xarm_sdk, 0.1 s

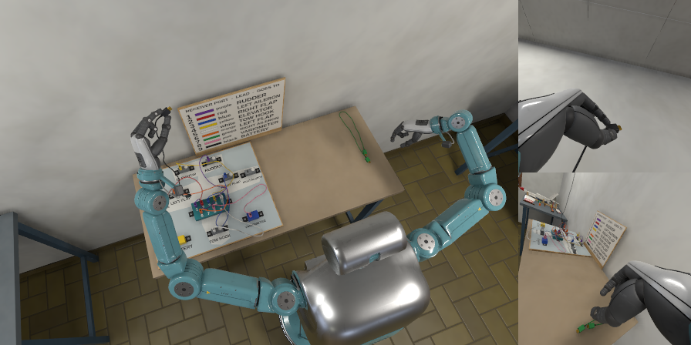R 474 -389 242, -4 31 -95, 75 64 18, 15, tips 15 26 124, 15 68 126, 7 44 74. L 564 408 673, 69 -70 15, -29 -46 -84, 3, tips 16 -35 124, 16 -61 126, 7 -45 65. Base. Camera 23 322 1356, 41 -12 -90, -33 -95 -2
right.set_servo_cartesian([474.4, -389.0, 242.1, 169.4, -14.8, 133.2])
right.set_gripper_position(129)
right.move_thumb(15.3, 26.2, 124.2)
right.move_index(15.5, 67.8, 125.6)
right.move_middle(6.5, 43.9, 74.2)
left.set_servo_cartesian([563.9, 408.0, 673.5, -79.7, -31.4, -140.9])
left.set_gripper_position(30)
left.move_thumb(16.4, -34.6, 124.5)
left.move_index(15.7, -61.2, 125.5)
left.move_middle(6.9, -44.7, 64.8)
base.move(0.0, 0.0, 0.0)

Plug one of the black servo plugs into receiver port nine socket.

right.set_gripper_position(133)
right.move_thumb(15.3, 25.4, 124.8)
right.move_index(15.4, 68.0, 125.6)
right.move_middle(6.5, 43.8, 74.2)
left.set_gripper_position(0)
left.move_thumb(16.6, -41.1, 122.5)
left.move_index(16.6, -54.7, 123.7)
left.move_middle(6.9, -44.7, 65.0)
